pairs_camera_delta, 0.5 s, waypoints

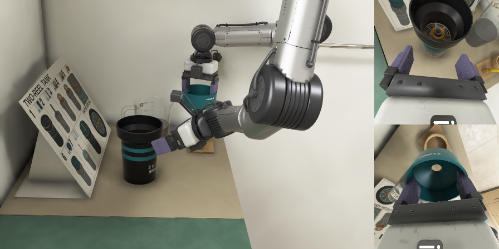R 39 -105 1384, -4 91 40, 92 19 -33, 81. L -48 40 1135, -77 30 56, 47 -34 82, 94. Base. Camera 637, 4 -91 -40

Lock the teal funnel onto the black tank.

R: position x=-52 y=-8 z=-89 rotation rx=+1.0 ry=-18.9 rz=-8.5 grip=+13 | L: position x=+1 y=-1 z=+0 | base forward=+0 left=+0 turn_left=+0.0
